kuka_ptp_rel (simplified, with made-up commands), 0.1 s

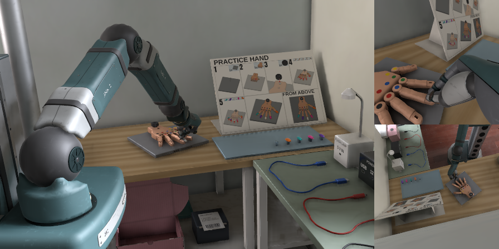R joints -76 56 80 -4 50, 209 730 47, -37 44 -82, 79 61 -2, 0, tips 16 40 125, 18 51 126, 6 43 69. Torso joints 568. Base. Camera 411 -735 591, -12 94 -32, 99 11 -6

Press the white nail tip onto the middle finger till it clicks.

GRIP(0.4)
SET_thumb({thumb_x -1.0, thumb_y -1.2, thumb_z 0.0})
SET_index({index_x -0.9, index_y 1.8, index_z -0.1})
SET_middle({middle_x 0.0, middle_y 0.0, middle_z 2.1})
